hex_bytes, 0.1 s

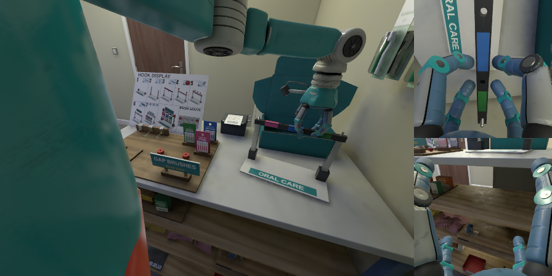R 223 411 -20, -7 -5 100, 68 73 9, 126, tips 0 -73 123, 72 0 123, 0 72 123, -72 0 123. L 300 210 407, -2 100 -3, -28 2 96, 33, tips 0 23 122, 23 0 122, 0 -23 122, -23 0 123. Base. Head 57 30. Camera 1225, 0 50 86, 100 0 0

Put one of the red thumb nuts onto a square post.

800800800800800800000800800800800800800800800800800800800800800800800800800ABD800800800800800800800800800800800800800800800800800
